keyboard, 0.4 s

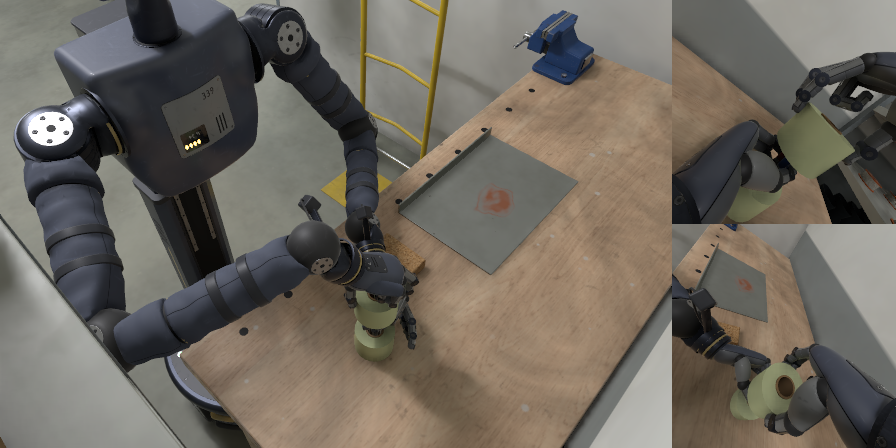R 52 756 466, -1 100 0, 96 1 28, 69, tips 15 6 124, 23 90 125, 6 90 125, -10 43 56, -22 42 51. L 48 840 454, -42 14 -90, -90 0 43, 0, tips 19 -38 124, 21 -54 125, 6 -34 78, -14 -121 116, -31 -112 97. Camera 933, -2 77 64, 100 2 0

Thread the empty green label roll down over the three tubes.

R> a1 f8 x15
